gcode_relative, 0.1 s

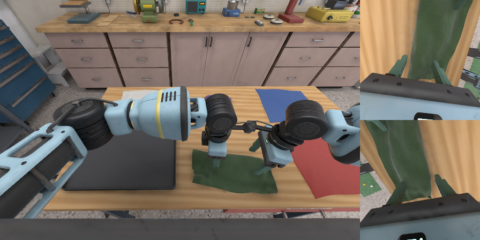R 379 -256 914, 0 13 -99, 98 -19 -2, 74. L 401 -126 913, 0 -15 -99, -98 18 -2, 64. Base. Head 0 49. Camera 169 0 1357, 66 0 -75, 0 -100 0

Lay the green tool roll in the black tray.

T1 G91 G1 X-0.8 Y0.1 Z-2.1
T2 G91 G1 X0.0 Y-0.1 Z-2.1
